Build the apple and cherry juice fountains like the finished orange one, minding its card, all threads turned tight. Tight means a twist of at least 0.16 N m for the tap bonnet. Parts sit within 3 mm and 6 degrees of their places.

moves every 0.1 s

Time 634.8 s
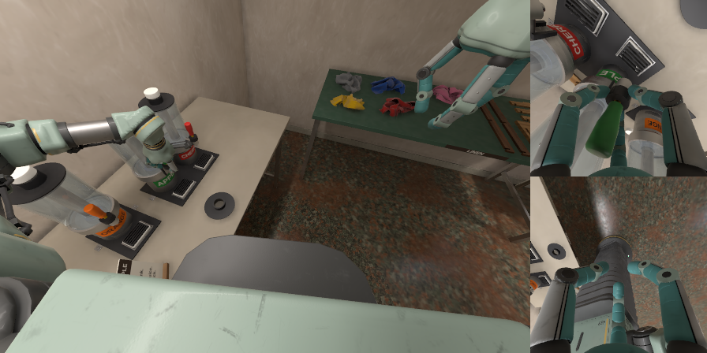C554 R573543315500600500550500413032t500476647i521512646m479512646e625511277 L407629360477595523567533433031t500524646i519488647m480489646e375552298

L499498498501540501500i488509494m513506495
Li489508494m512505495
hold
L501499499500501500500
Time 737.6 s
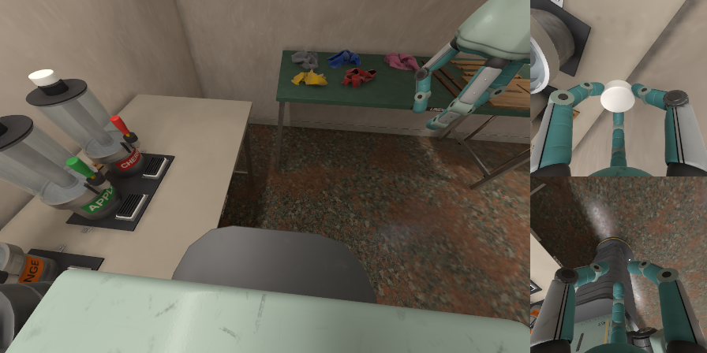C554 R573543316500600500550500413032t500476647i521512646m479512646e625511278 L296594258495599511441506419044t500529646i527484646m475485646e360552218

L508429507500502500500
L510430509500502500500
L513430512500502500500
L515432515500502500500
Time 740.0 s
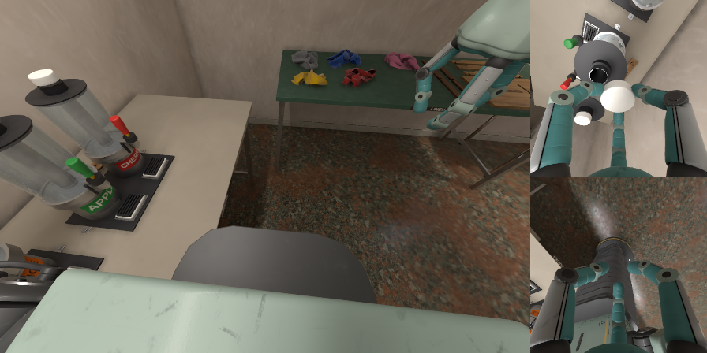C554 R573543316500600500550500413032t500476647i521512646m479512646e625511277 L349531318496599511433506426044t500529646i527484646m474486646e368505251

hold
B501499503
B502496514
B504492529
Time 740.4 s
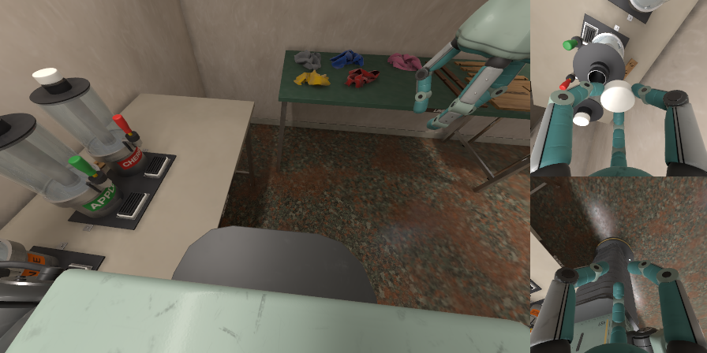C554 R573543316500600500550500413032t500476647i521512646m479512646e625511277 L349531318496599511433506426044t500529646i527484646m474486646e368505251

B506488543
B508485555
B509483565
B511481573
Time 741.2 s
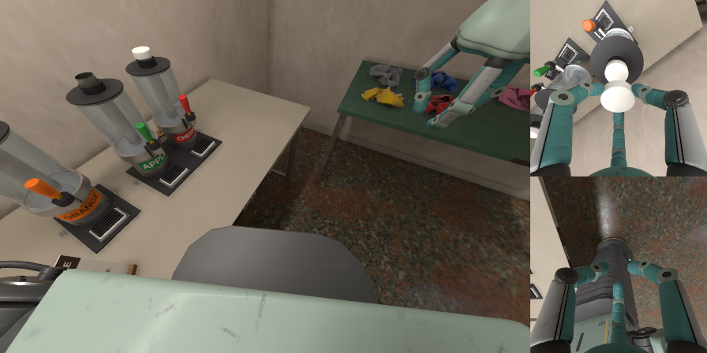C554 R573543316500600500550500413032t500476647i521512646m479512646e625511274 L349531318496599512433506426044t500529646i527484646m474486646e368505254

B508485556
B506488543
B504493529
L499499498 B502497514
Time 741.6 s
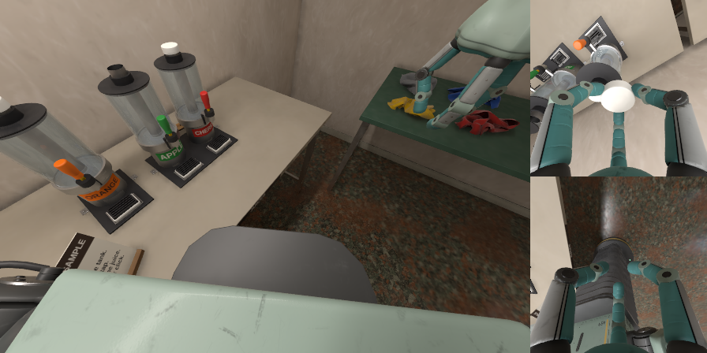C554 R572543316500600500550500413032t500476647i521512646m479512646e624511277 L348531318496599512433506426044t500529646i527484646m474486646e368505251

Lt500487495m514508495
hold
hold
hold
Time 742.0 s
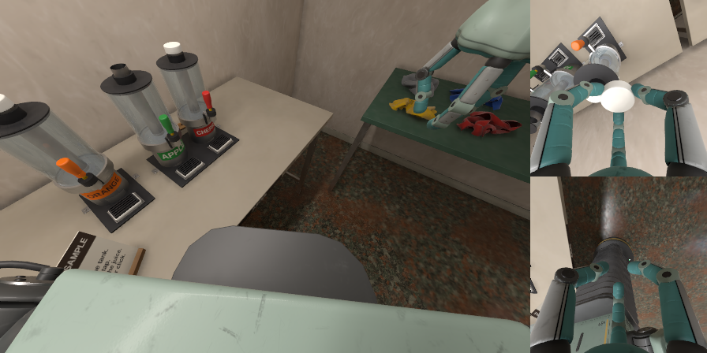C554 R573543316500600500550500413032t500476647i521512646m479512646e625511277 L348531318496599511433506426044t500529646i527484646m474485646e368505251

hold
L511499509
L521499521500501500500
L532500535500502500500
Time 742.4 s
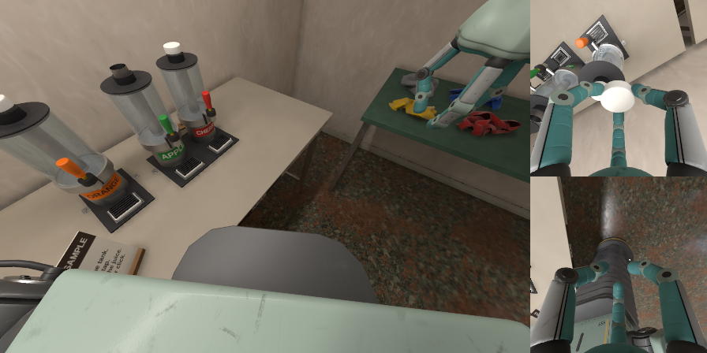C554 R573543316500600500550500413032t500476647i521512646m479512646e625511278 L352531323496599511433506426044t500529646i527484646m474485646e369504254

L539500543
L544501547500503500500
L545501548501503500500
L545500548501504500500
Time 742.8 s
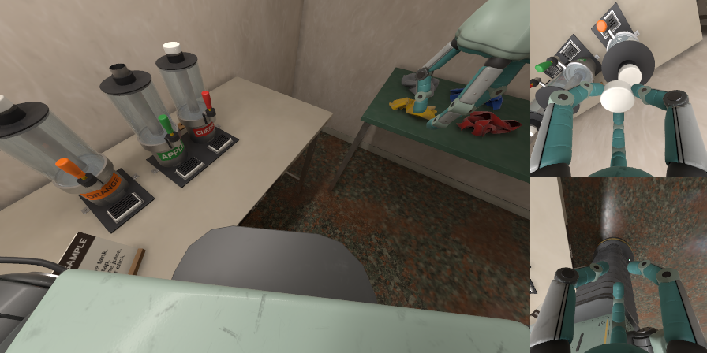C554 R573543316500600500550500413032t500476647i521512646m479512646e625511277 L366532339496599511430505428044t500529646i527484646m474485646e373501265

L545500548501504499500
L545500549501504499500e527494548
L545501549501504499500e530496549
L545501549501504500500e534497550
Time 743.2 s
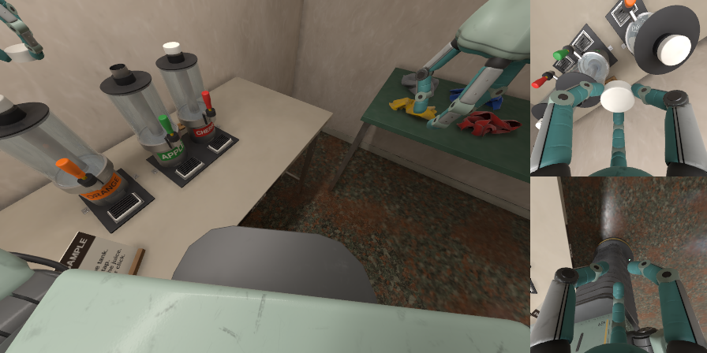C554 R573543316500600500550500413032t500476647i521512646m479512646e625511277 L381533356497599511427506432044t500529646i527484646m474485646e382498281

L545501549501504500500
L545500548501503500500
L543500546501503500500
L537500539
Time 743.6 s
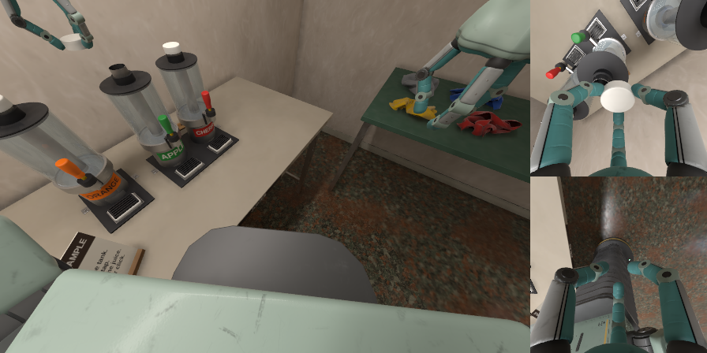C554 R573543315500600500550500413032t500476647i521512646m479512646e625511277 L396533373497599511425505435044t500529646i527484646m474485646e396497297

L530500531
L519500519
hold
L502499501
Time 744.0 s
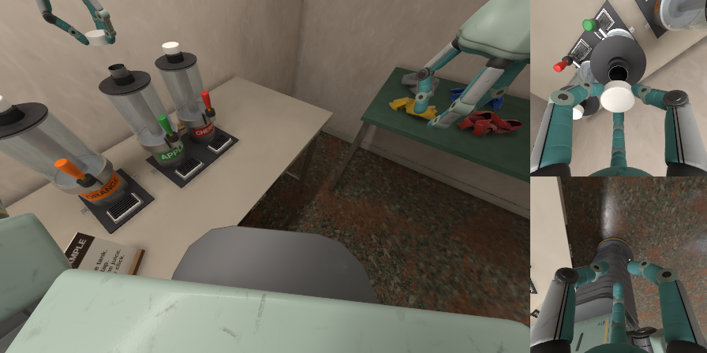C554 R572543315500600500550500413032t500476647i521512646m479512646e625511276 L402534379497599512424506435044t500529646i527484646m474485646e406498305

hold
hold
hold
hold
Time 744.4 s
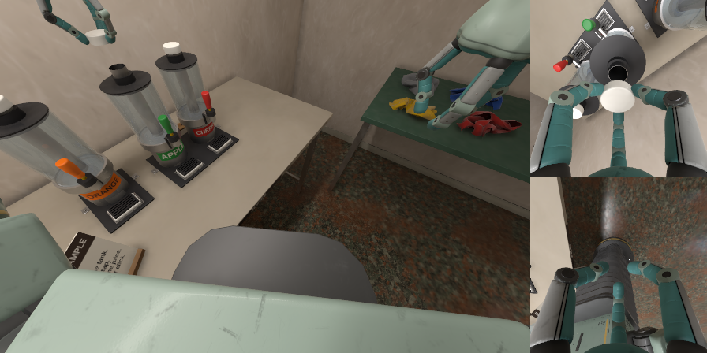C554 R573543315500600500550500413032t500476647i521512646m479512646e625511277 L402533380497599512424506435044t500529646i527484646m474485646e406498306

hold
hold
L499499497
hold
hold
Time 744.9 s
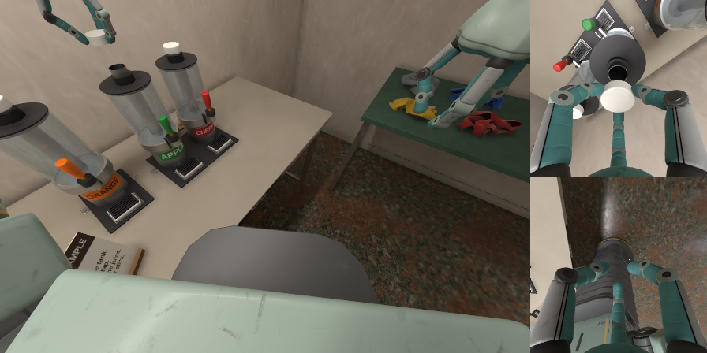C554 R572543315500600500550500413032t500476647i521512646m479512646e625511277 L402533380497599512424506435044t500529646i527484646m474485646e406498305

hold
hold
L499514494503501496500
L498528490506501493500
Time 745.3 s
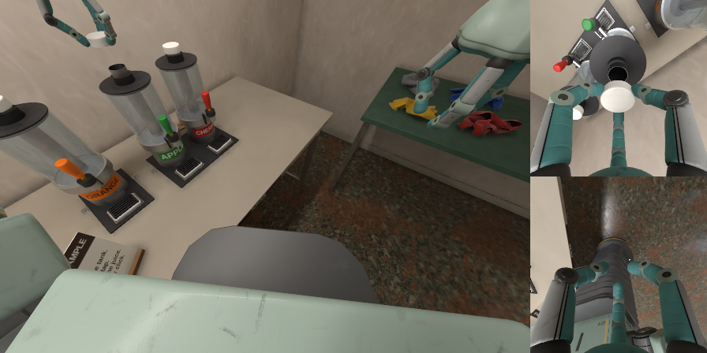C554 R572543315500600500550500413032t500476647i521512646m479512646e624511277 L401536379499599513424508436044t500529646i527484646m474485646e404498305

L498535489507500493500e451524479
L498531492505500495500e465524487
L500522496504500496500
L501513498503500497500
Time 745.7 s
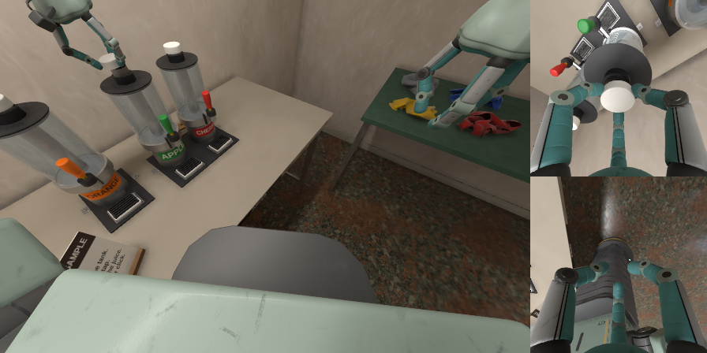C554 R573543315500600500550500413032t500476647i521512646m479512646e625511277 L401546378505598520425517436044t500529646i527484646m474485646e390506298

L503505499503500498500
L503501500
L503500501
L502500502500500500500
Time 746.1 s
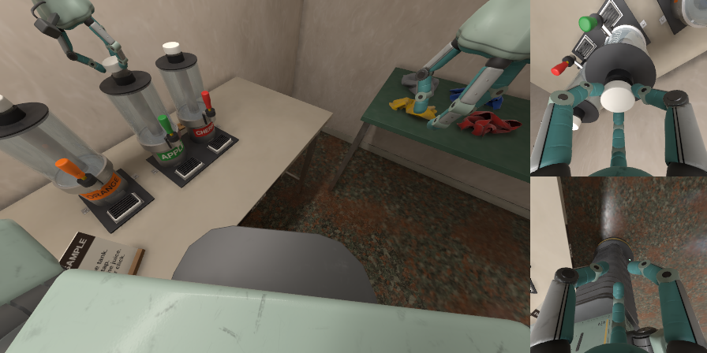C554 R572543315500600500550500413032t500476647i521512646m479512646e625511277 L402547378507597522425519437044t500529646i527484646m474485646e388507297

L502500502497500502500
L502500501494500504500
L502501500491500506500
L502501499491500507500
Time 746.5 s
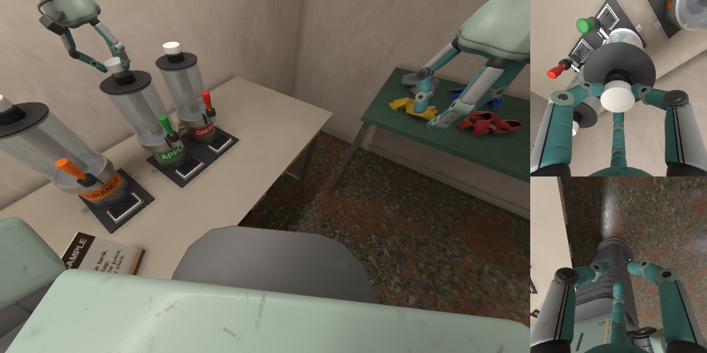C554 R573543315500600500550500413032t500476647i521512646m479512646e625511277 L402548379502599514424511436044t500529646i527484646m474485646e392506300

hold
L501500498497500503500
hold
hold
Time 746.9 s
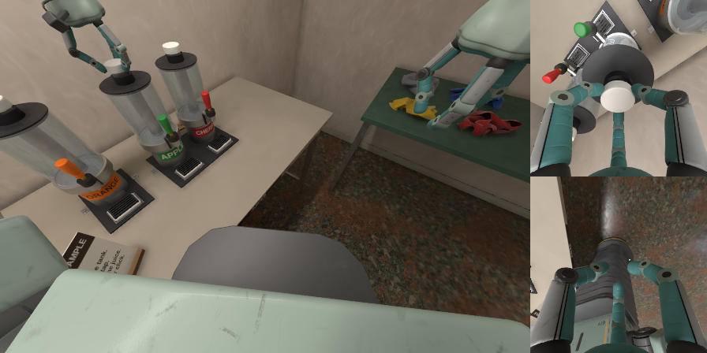C554 R572543315500600500550500413032t500476647i521512646m479512646e625511277 L402549378499599510424506435044t500529646i527484646m474485646e396505303

hold
hold
L501506499t501478490i473517485m528516485
L500513499t501465480i460525470m542524469
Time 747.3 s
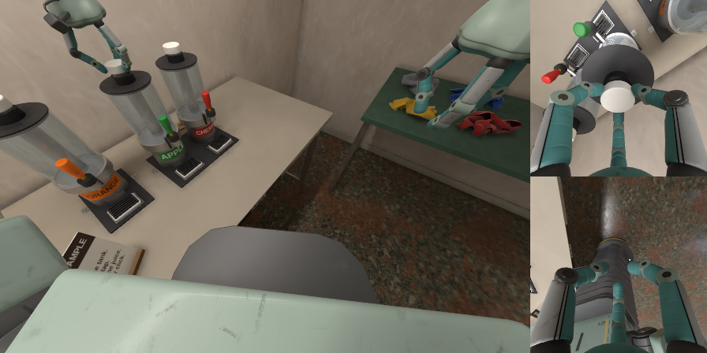C554 R573543315500600500550500413032t500476647i521512646m479512646e625511277 L402550379499599510424506435043t500528645i527484645m474485646e396505303

L500519499t500461476i456527463m546526462
L499520499
L499520499i456526465m545527461
Li457526466
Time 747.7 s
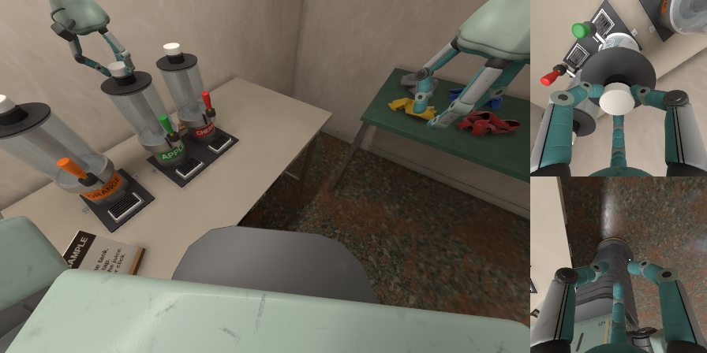C554 R572543316500600500550501413032t500476647i521512646m479512646e624511278 L402551379498599512424506436042t500526644i525484644m474485645e394506304

L498518502t500464478
hold
hold
hold
L498509500
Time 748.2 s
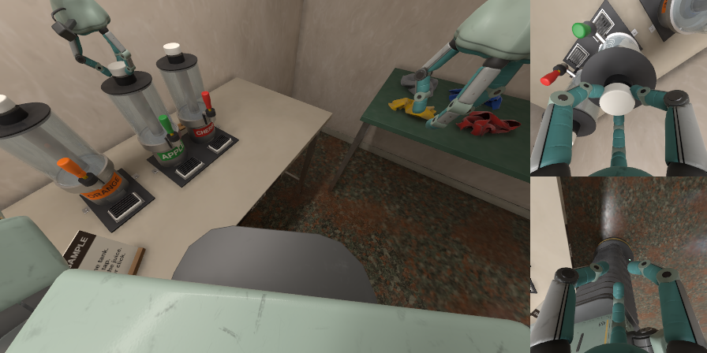C554 R573543316500600500550500413032t500476647i521512646m479512646e624511279 L402551380498599512424506436042t500526644i525483644m474485645e395506305

L498502500
L498501500
hold
hold
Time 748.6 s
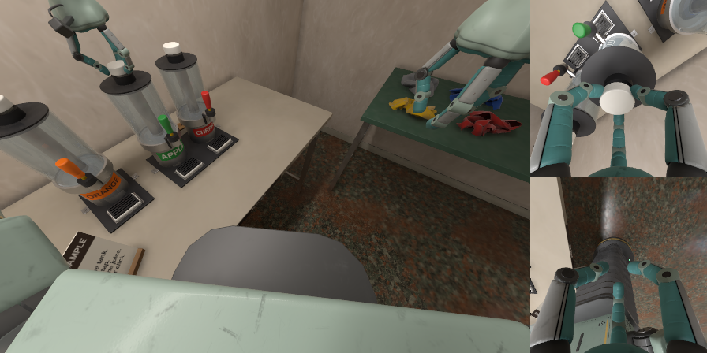C554 R572543316500600500550500413032t500476647i521512646m479512646e625511277 L402551379499599510424505435042t500526644i525483644m474486646e396505304

hold
hold
hold
Lt500480492i475516488m528516486
L499501500t500501500i499500500m501500500
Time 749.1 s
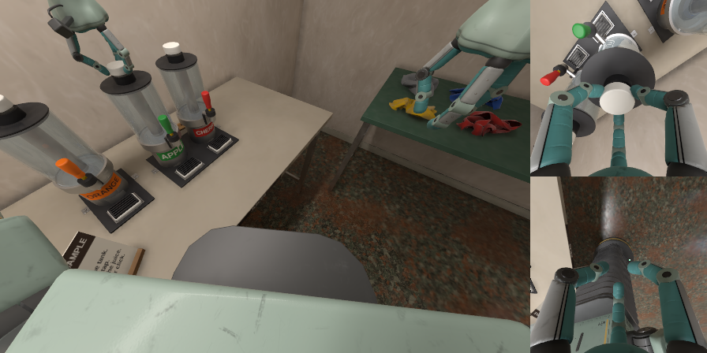C554 R573543316500600500550500413032t500476647i521512646m479512646e625511277 L402551379499599510424506435043t500527644i526483644m473485646e396505303

L499501499t500501500i501500500m499500500
L499501499t500502500i502499500m498499500
L499500499t500502500i502499500m498499500
L500497499t500506501i505498501m495497500
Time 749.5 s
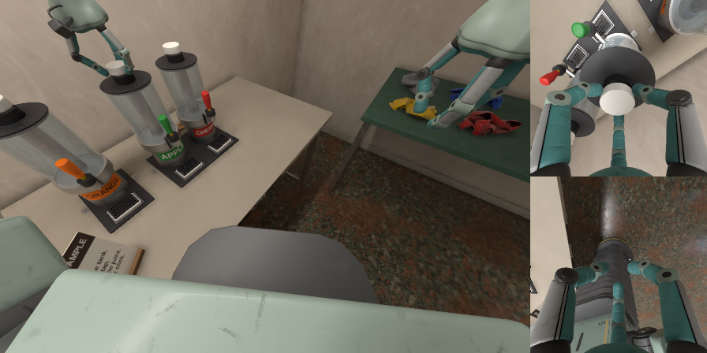C554 R573543315500600500550500413032t500476647i521512646m479512646e625511277 L402551379499599510424505435049t500530644i528482645m471484646e396505303

L500490498t500508501i507498501m495497500
L502482496t500506501i505498501
L508473489500501500500t500504501i502500501
L517469480499503500500e505485493
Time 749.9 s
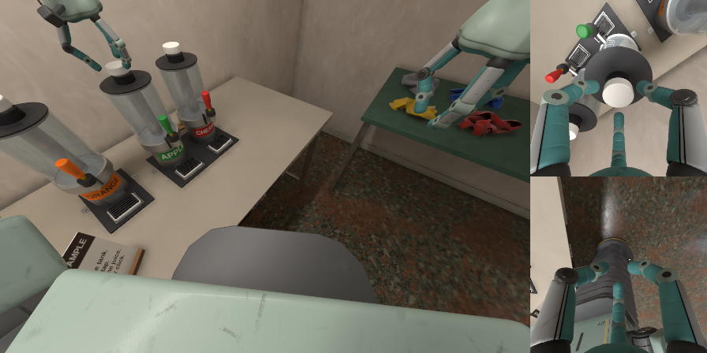C554 R573543315500600500550500413032t500476647i521512646m479512646e625511277 L403545377499599510424506436062t500538646i534480646m466481646e397503302

L528474468498504500500e496486484
L537484458498506499500
L542493451497507499500
L544498449497508500500
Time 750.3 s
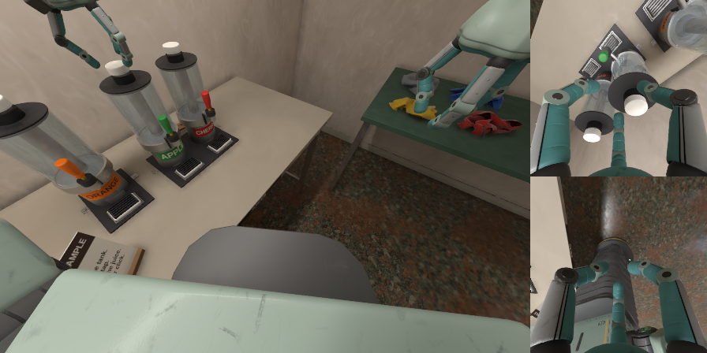C554 R573543315500600500550500413032t500476647i521512646m479512646e625511277 L415540364500600508419504441062t500538646i534480646m466481646e393498295

L545500449496509500500
L545501449496509500500e492498489
L545502450496509499500
L544502450496508499500
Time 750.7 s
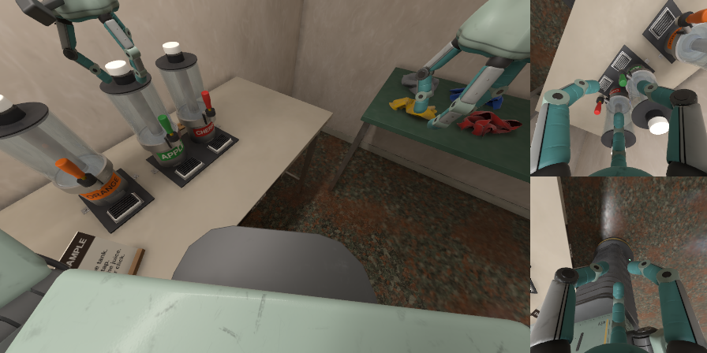C554 R573543315500600500550500413032t500476647i521512646m479512646e625511277 L431541347500600504414502450062t500538646i534480646m466481646e389497290

L543501450496507500500
L542501452497507500500
L537500458497505500500
L530501466498504499500e505498504
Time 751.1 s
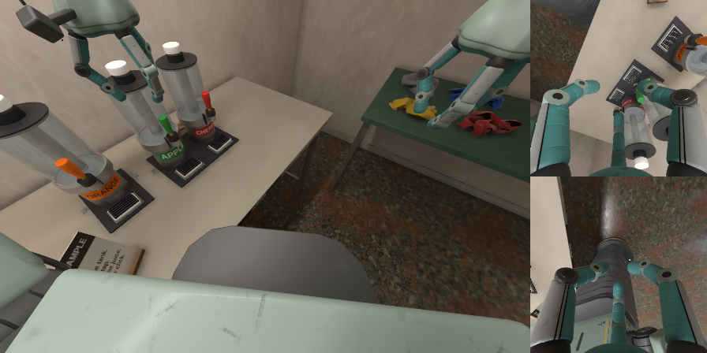C554 R572543315500600500550500413032t500476647i521512646m479512646e625511277 L444541332500600501410500456062t500538646i534480646m466481646e390495288

L518500478e503501505
hold
L502499496
hold
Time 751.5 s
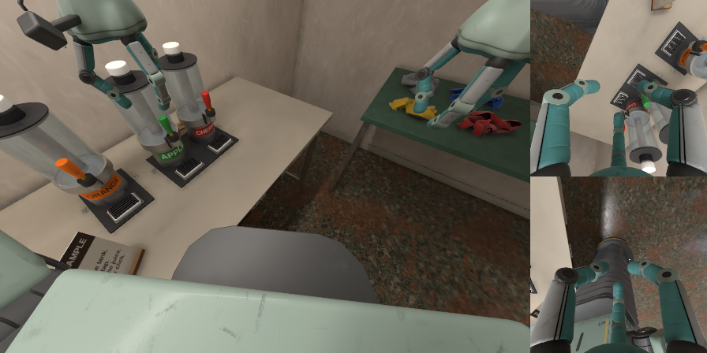C554 R573543316500600500550500413032t500476647i521512646m479512646e625511277 L448542328500600500410500457062t500538646i534480646m466481646e390495289

L500499498500500500500
hold
hold
hold
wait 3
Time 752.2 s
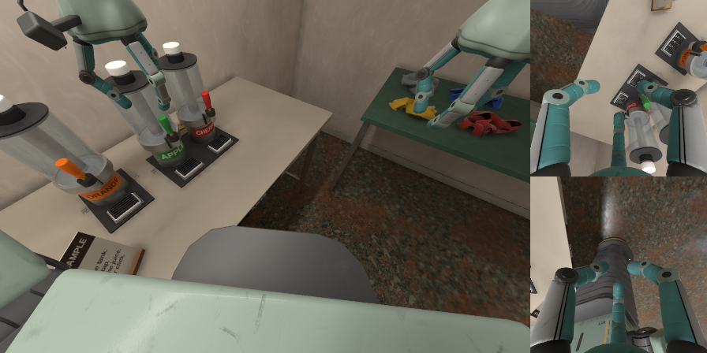C554 R573543315500600500550500413032t500476647i521512646m479512646e625511277 L448542327500600500410500457062t500538646i534480646m466481646e390495289

L499499500
hold
hold
hold
hold
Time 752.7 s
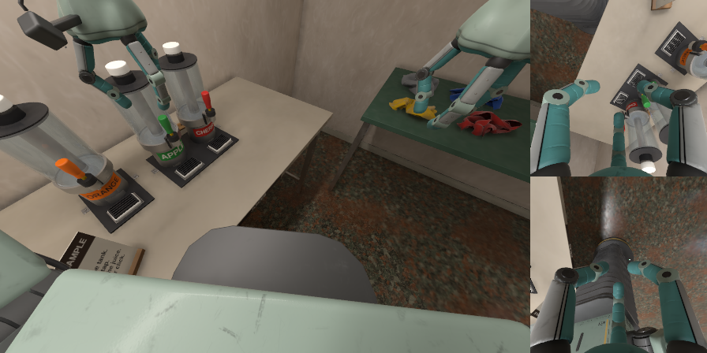C554 R573543315500600500550500413032t500476647i521512646m479512646e625511277 L448542328500600500410500457062t500538646i534480646m466481646e390495289

hold
hold
hold
hold
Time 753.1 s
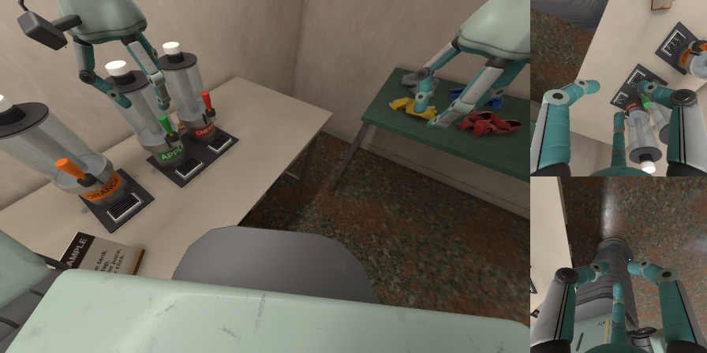C554 R573543315500600500550500413032t500476647i521512646m479512646e625511277 L448542328500600500410500457062t500538646i534480646m466481646e390495289

hold
hold
hold
hold
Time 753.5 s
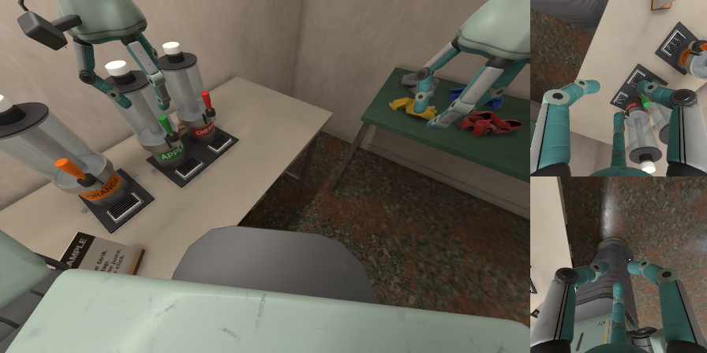C554 R573543315500600500550500413032t500476647i521512646m479512646e625511277 L448542328500600500410500457062t500538646i534480646m466481646e390495289

done
